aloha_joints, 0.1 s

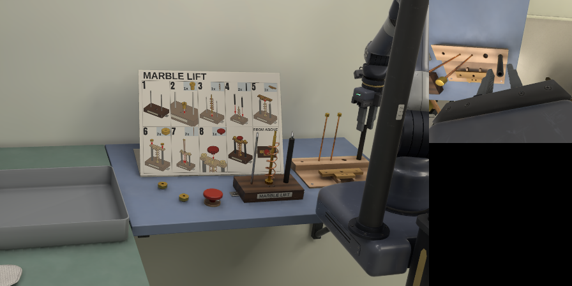R joints 18 38 91 0 51 -38, 485 -133 134, 0 0 -100, 34 -94 0, 32. Torso joints 531. Base. Camera -1137 889 805, 87 -30 -38, -29 -95 9
[0.307, 0.665, 1.581, 0.006, 0.896, -0.655, 0.29, 0.531, 0.000, 0.000, 0.000]

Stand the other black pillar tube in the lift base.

[0.307, 0.688, 1.590, 0.005, 0.863, -0.655, 0.29, 0.531, 0.000, 0.000, 0.000]
